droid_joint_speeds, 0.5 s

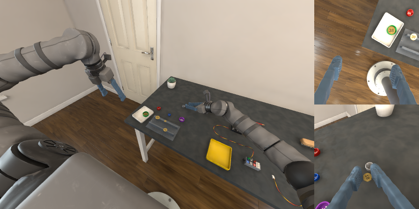R joints 63 19 -74 71 -109 39 -31, 700 79 56, 40 72 -56, 87 -49 0, 17. L joints 22 96 -2 129 136 -114 83, 376 431 256, 20 3 -98, 12 -99 0, 98. Camera 94 37 592, 65 33 -68, 45 -89 0

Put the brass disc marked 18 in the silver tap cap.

[0.00, 0.00, 0.00, 0.00, -0.01, 0.00, 0.02, 0.88, 0.00, 0.00, 0.00, 0.00, 0.00, 0.00, 0.00, 0.21]
